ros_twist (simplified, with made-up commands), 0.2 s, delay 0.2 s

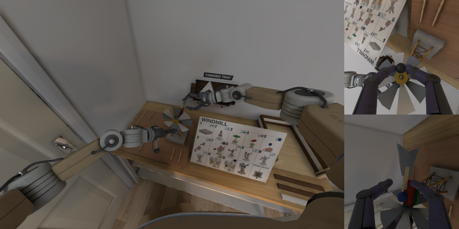R 613 -242 275, 51 70 -50, -30 -41 -86, 39, tips 0 -28 146, 0 28 147. L 467 -113 221, 37 -76 -54, 44 65 -62, 17, tips 0 16 146, 0 -18 146. Base. Head -14 44. Camera 98 -22 718, 70 -17 -70, -24 -97 0

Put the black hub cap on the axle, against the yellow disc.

right_twist: {linear: {x: 0.019, y: 0.037, z: -0.024}, angular: {x: 0.00, y: 0.00, z: 0.00}}
right_gripper: {position: 0.039}
right_thumb: {thumb_x: 0.000, thumb_y: 0.000, thumb_z: 0.000}
right_index: {index_x: 0.000, index_y: 0.000, index_z: 0.000}
left_twist: {linear: {x: 0.064, y: -0.020, z: 0.037}, angular: {x: 0.07, y: 0.08, z: -0.04}}
left_gripper: {position: 0.002}
left_thumb: {thumb_x: 0.000, thumb_y: 0.000, thumb_z: 0.000}
left_index: {index_x: 0.000, index_y: 0.000, index_z: 0.000}
cmd_vel: {linear: {x: 0.000, y: 0.000}, angular: {z: 0.00}}
head: {pan: 0.00, tilt: 0.00}
